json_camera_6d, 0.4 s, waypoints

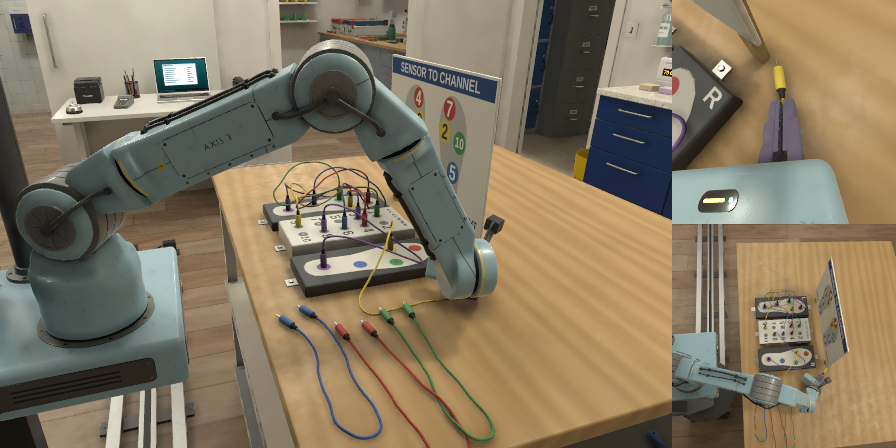R 257 97 919, 35 16 92, 91 16 -37, 2. Base. Camera 480, 0 -91 -41
{"arm": {"position": [0.257, 0.097, 0.919], "rotation": [0.211, -0.973, 0.093, 0.914, 0.163, -0.372], "gripper": 0.002}, "base": [0.000, 0.000, 0.000]}

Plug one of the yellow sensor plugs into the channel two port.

{"arm": {"position": [0.257, 0.113, 0.884], "rotation": [0.212, -0.973, 0.093, 0.914, 0.163, -0.372], "gripper": 0.000}, "base": [0.000, 0.000, 0.000]}
